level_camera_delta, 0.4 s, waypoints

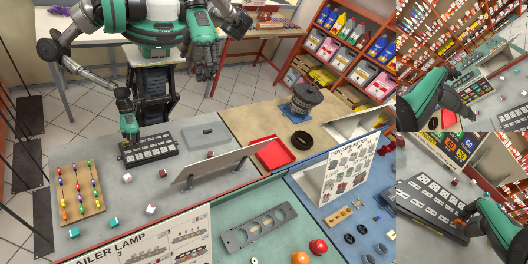R -150 806 624, 1 100 -6, 43 -6 -90, 4, tips 14 37 125, 23 56 125, 6 56 125, -10 43 56, -22 42 51. L 43 316 529, 0 100 0, -46 0 89, 96, tips 15 12 123, 21 -106 124, 4 -106 125, -13 -107 122, -28 -104 102. Base. Camera 871, 14 74 66, 98 -19 0

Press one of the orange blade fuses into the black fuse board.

R499491500499500500496t502517494i499492497m500493497r500500500l501499501 L501500499500500500500
